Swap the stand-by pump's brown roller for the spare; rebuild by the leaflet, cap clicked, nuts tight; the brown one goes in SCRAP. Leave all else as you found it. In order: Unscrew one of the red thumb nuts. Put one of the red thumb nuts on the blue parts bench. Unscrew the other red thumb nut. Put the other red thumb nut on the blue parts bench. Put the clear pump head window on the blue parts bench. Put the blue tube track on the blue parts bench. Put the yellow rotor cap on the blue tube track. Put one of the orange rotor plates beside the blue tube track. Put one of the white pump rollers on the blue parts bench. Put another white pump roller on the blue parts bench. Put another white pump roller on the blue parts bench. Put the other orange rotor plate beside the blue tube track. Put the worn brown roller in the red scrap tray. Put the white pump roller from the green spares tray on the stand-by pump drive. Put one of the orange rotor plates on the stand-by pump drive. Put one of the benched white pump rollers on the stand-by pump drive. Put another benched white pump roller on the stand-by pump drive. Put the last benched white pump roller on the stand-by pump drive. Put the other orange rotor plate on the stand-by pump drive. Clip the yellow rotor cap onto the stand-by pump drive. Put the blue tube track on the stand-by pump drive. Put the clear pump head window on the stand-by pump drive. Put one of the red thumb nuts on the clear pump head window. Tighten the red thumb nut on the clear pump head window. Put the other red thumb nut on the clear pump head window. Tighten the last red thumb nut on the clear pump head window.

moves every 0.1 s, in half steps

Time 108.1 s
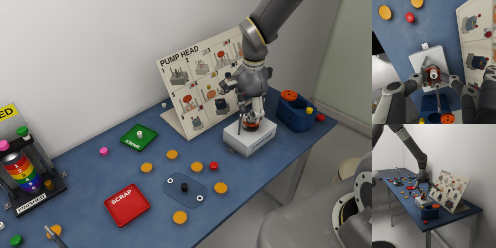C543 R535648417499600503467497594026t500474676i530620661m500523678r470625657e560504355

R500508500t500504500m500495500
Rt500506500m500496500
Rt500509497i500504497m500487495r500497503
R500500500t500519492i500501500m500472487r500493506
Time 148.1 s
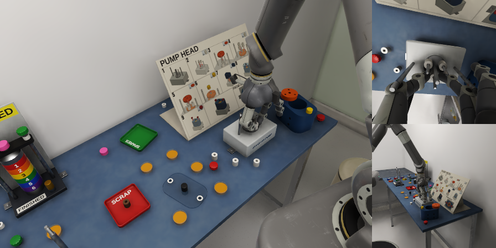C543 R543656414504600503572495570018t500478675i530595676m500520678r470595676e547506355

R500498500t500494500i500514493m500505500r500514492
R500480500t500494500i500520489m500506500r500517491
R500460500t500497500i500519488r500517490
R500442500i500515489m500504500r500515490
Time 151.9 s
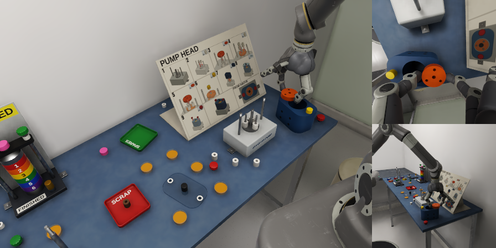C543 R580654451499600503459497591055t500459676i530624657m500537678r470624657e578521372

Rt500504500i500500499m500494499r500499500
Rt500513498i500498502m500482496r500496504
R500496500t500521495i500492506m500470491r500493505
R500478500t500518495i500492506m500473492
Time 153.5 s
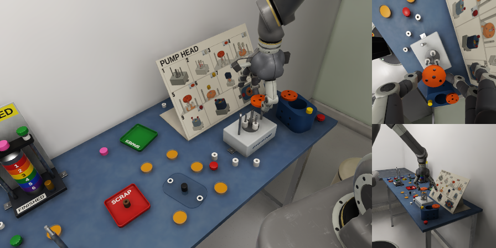C543 R545636420500600504481496598053t500460676i530595676m500537678r470601674e560499346

R458534486499504502500r500495502
R485530494
R498516499
R500506500
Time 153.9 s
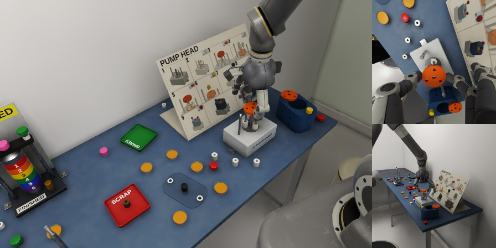C543 R540642418499600503483496599053t500460676i530595676m500537678r470596675e557501349

hold
hold
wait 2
R500502500
R500506500i500499500m500490498r500498501
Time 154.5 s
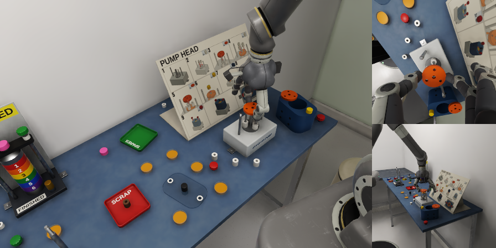C543 R540642418499600504483496598053t500460676i530595676m500537678r470596675e557501350

R500512500
R500516500
R500516500
R500516500
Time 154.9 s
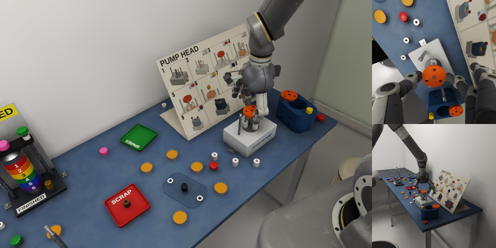C543 R540645418499600503483496598053t500461676i530594676m500537678r470594676e557502352

R501510498
hold
hold
hold
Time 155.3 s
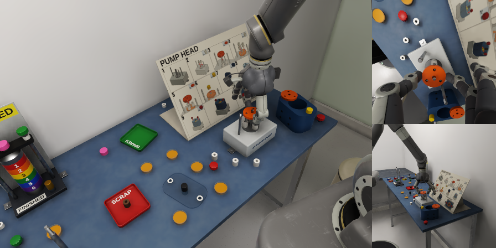C543 R540646418499600503483496598053t500461676i530594676m500537678r470594676e557503352

hold
R500516500
R500532500
R499534502
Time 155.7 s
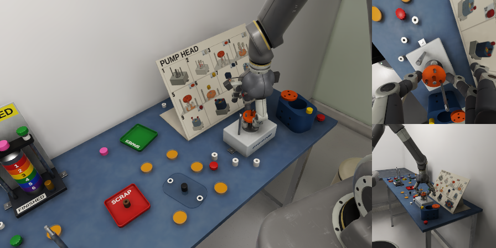C543 R540651418499600503483497599053t500461676i530594676m500537678r470594676e556504355

R500526500t500505499m500493499
R500514500t500502500m500497500
R500506500t500499500m500501500
R500502500t500498500m500502500
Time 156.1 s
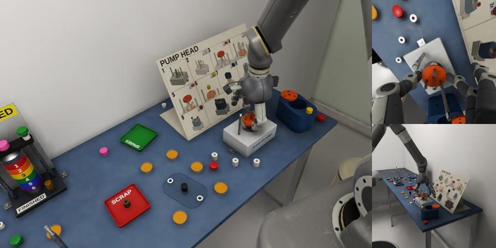C543 R540654418499600503483496598055t500460676i530594676m500538678r470594676e556506357

Rt500496500m500503500
Rt500495500m500504500
R500496500t500494500i500515492m500506500r500514492
R500480500i500520489r500520489
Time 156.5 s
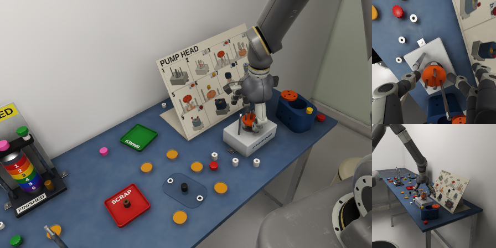C543 R540653418499600503483496599065t500455676i530602673m500543678r470601673e556506357

R500462500i500520488m500503500r500520488
R500444500i500515489r500517488
R500432500i500511491r500511491
R497424498i500508494r500508494
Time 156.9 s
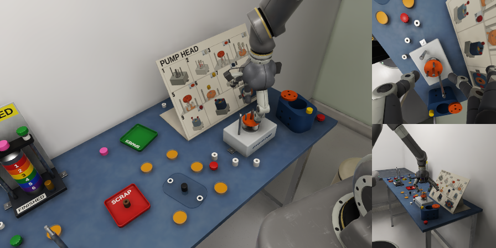C543 R540642418499600504483496598068t500453676i530620661m500545678r470620660e557501350

R490424493t500504500i500505496m500496500
R476446485t500512500m500488500
R461476476498498499500t500512500m500488500
R450512470498490499500t500512500m500487500
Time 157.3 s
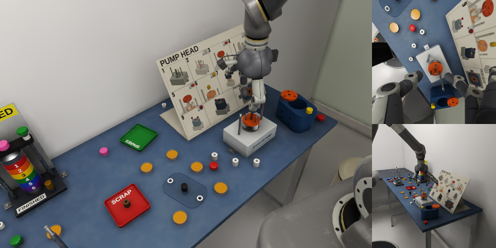C543 R533631414499600504481496598049t500463676i530625657m500534678r470624657e557496341

R447540468498476499500t500512500m500489500
R446562465500444500500t500510498i500498502m500486496r500499501
R446572465500414500500t500503500i500501500m500497500r500500499
R446574465500402500500t500507498i500499501m500490497r500499500e500530550
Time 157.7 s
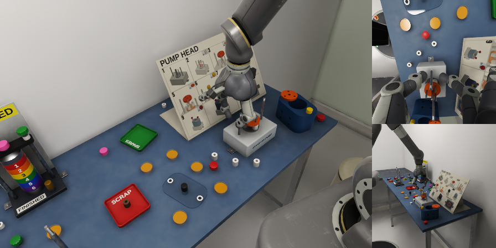C543 R523642407499600503445497583028t500472675i530624657m500523676r470623658e553499346

R445574467499402502500t500518494i500496503m500475490r500497502
R450568467499410502500t500503499i500499500m500496499r500503497
R457560471502422501500t500496502i500504496m500510504r500506495
R465546476502444501500i500506494
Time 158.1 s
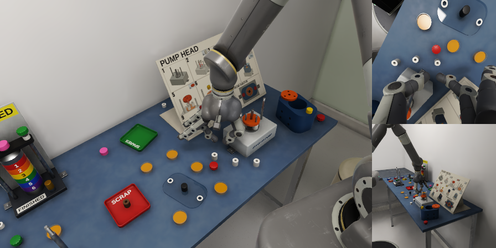C543 R512658399497600501404497528013t500478674i530619662m500515675r470619662e551507357

R475534484499468502500r500505496
R486522492499486502500i500503497r500503497
R492512494i500503497
Ri500503497m500501500
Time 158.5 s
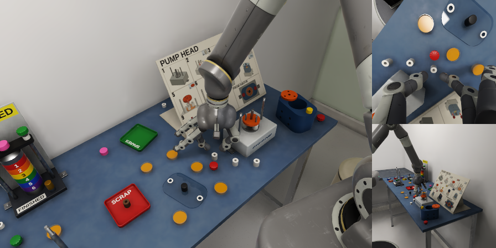C543 R508663397497600500401497513027t500474676i530619662m500524678r470624657e549511361

Ri500503497
Ri500503497
hold
R500500500
hold
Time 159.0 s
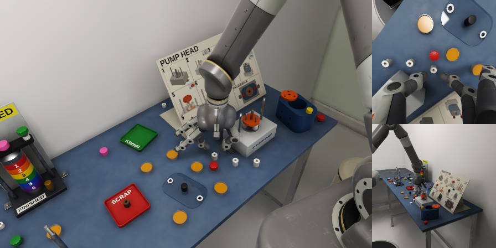C543 R508663397496600500401496514027t500474676i530616665m500524678r470625657e549511361

hold
R500510500
R500522500i500506495
R500532500
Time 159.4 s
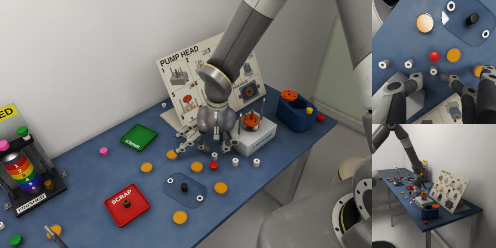C543 R508667397496600500401496514027t500474676i530617664m500524678r470625657e548512362

R500536500
R500530500i500505496
R500520500t500504500i500507494m500496500
R500510500t500505500m500495500
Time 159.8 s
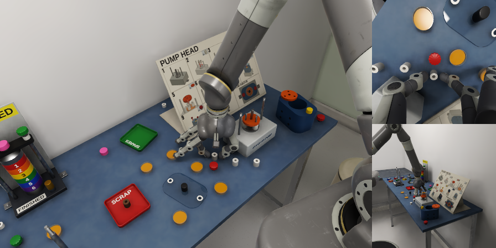C543 R508672397496600500401497514024t500475676i530623659m500523678r470625657e545516366

R500504500
Rt500505500m500495500
R500500500t500508497i500499501m500487495r500497502
Rt500519492i500495504m500470486r500493506
Rt500527487i500491507m500460477r500493506
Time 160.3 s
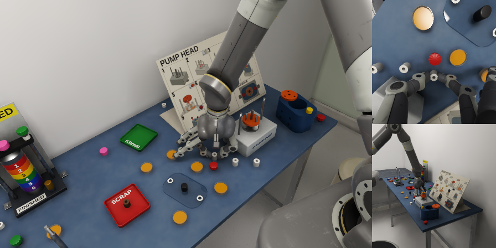C543 R508673397496600500401496514013t500480675i530621660m500516677r470621660e545516366

Rt500524489i500492506m500464481r500492506
R500496500i500492506m500466482r500492506
R500480500500498500500t500520491i500492505m500469485r500492506
R504462498500494500500t500515494i500492505m500477490r500492505
